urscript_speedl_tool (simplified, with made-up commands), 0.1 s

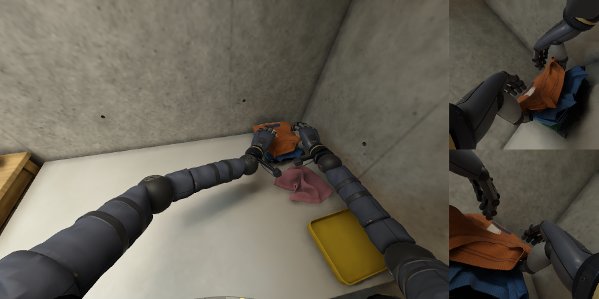R 318 559 569, -11 72 69, -12 -70 71, 52, tips 14 13 125, 21 80 125, 4 81 125, -12 81 122, -28 83 110. L 193 560 536, 28 72 63, -43 68 -59, 52, tips 15 -13 124, 21 -80 125, 4 -80 125, -13 -81 122, -27 -83 110. Base. Head 0 49. Camera 667, 0 75 66, 100 0 0

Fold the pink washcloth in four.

right: speedl(in_tool([-0.004, -0.037, -0.034, 0.00, 0.00, 0.00]), a=5)
right: rq_move(117)
right: set_thumb([0.000, 0.000, 0.000])
right: set_index([0.000, 0.000, 0.000])
right: set_middle([0.000, 0.000, 0.000])
right: set_ring([0.000, 0.000, 0.000])
right: set_little([0.000, 0.000, 0.000])
left: speedl(in_tool([0.034, 0.025, -0.026, 0.00, 0.00, 0.00]), a=5)
left: rq_move(116)
left: set_thumb([0.000, 0.000, 0.000])
left: set_index([0.000, 0.000, 0.000])
left: set_middle([0.000, 0.000, 0.000])
left: set_ring([0.000, 0.000, 0.000])
left: set_little([0.000, 0.000, 0.000])
set_base([0.000, 0.000, 0.00])
set_head([0.00, 0.00])
